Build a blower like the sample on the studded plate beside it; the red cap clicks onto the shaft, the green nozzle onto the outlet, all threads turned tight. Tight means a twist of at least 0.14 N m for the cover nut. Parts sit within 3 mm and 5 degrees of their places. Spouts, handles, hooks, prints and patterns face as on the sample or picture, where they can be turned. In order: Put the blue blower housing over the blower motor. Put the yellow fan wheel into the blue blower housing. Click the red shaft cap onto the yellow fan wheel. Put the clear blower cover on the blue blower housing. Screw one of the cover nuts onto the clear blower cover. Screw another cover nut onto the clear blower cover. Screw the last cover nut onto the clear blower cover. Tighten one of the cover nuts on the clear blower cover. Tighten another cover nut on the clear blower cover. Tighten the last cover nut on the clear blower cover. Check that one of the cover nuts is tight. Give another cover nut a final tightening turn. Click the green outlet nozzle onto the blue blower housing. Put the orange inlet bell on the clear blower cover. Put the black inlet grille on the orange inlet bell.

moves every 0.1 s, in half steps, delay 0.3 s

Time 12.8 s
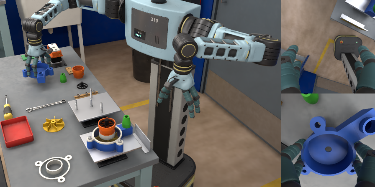C532 R382688601500600500464500407083t519451631i519550632m481556632r481444632e415622669 L537658484500600500422500562112t519566631i519434631m481434631r481566631e609615506

R599454405500416500500e468474436 Le498500501
R610480396500410500500
R611490393500408500500
R614498394499406498500
R613500392499406498500
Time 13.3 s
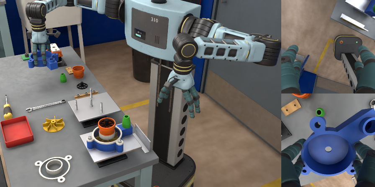C532 R394669589500600500511500401083t519451631i519550632m481556632r481444632e412619663 L537658484500600500422500562112t519566631i519434631m481434631r481566631e609615506

R615500391499406498500e481474374
R615500391499410498500e491472367
R615500391499414498500
R615500391499422498500
R615500391497430499500
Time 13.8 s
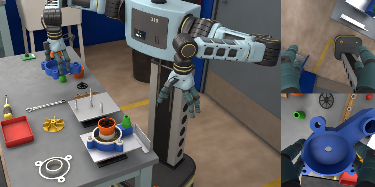C532 R417668566499600501571501429083t519451631i519550632m481557632r481444632e406614641 L537658484500600500422500562112t519566631i519434631m481434631r481566631e609615506

R612500395497440499500
R605502403496458497500e544494376
R593506415
R572512433497490499500
R553518453
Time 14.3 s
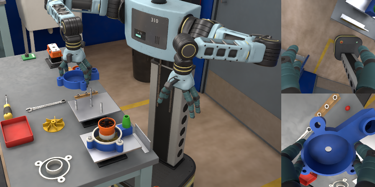C532 R440668543499600501597501477083t519451631i519550632m481556632r481444632e408610612 L537658484500600500422500562112t519566631i519434631m481434631r481566631e610615506

R532518474
R515516489t499529498i501455493m501455498r501544498
hold
R501504502
hold
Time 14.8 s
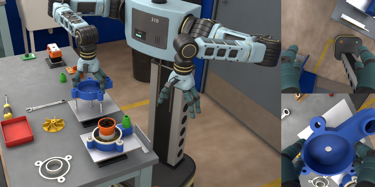C532 R454671529499600500599501488083t519451631i519550632m481556632r481444632e416611595 L537658484500600500422500562112t519566631i519434631m481434631r481566631e610615506

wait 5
R500498504
hold
hold
hold
R497500504
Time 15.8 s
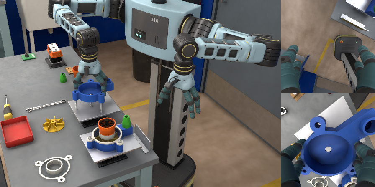C532 R455672528500600500599500488083t519451631i519550632m481557632r481444632e416611594 L537658484500600500422500562112t519566631i519434631m481434631r481566631e610615506

R497502504502502499500
R497504504
R498506505i501455493m501455498r501544498
R500510504i501455493m501455498r501544498
R500512504i501455493m501455498r501544498
R499512503i501455493m501455498r501544498
R499512503i501455493m501455498r501544498
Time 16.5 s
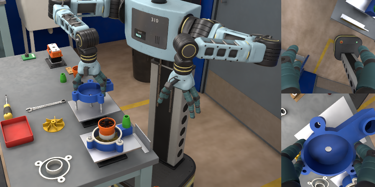C532 R454673528500600501599500487083t519451631i519550632m481557632r481444632e416612594 L537658484500600500422500562112t519566631i519434631m481434631r481566631e610615506

R499510503i501455493m501455498r501544498
R500510504i501455493m501455498r501544498
R500512504i501455493m501455498r501544498
R500512504i501455493m501455498r501544498
R499512503i501455493m501455498r501544498
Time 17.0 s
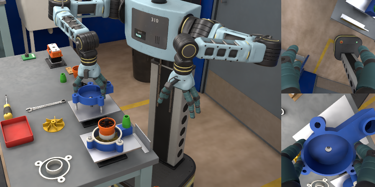C532 R454676528500600501599500487083t519451631i519550632m481557632r481444632e416613594 L537658484500600500422500562112t519566631i519434631m481434631r481566631e610615506

R499512503i501455493m501455498r501544498
R499512503i501455493m501455498r501544498
R499512503i501455493m501455498r501544498
R499512503i501455493m501455498r501543498
R500512504i501455493m501456498r501543498
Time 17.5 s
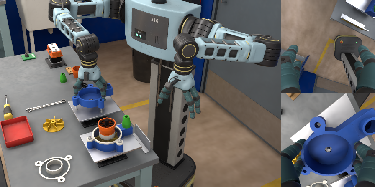C532 R454679528500600501599500487083t519451631i519550632m481557632r481444632e416615594 L537658484500600500422500562112t519566631i519434631m481434631r481566631e610615506

R500512504i501455493m501456498r501543498
R500512504i501455493m501456498r501543498
R499512503i501455493m501456498r501543498
R499512503i501455493m501456498r501543498e503498496
R499512503i501455493m501456498r501543498
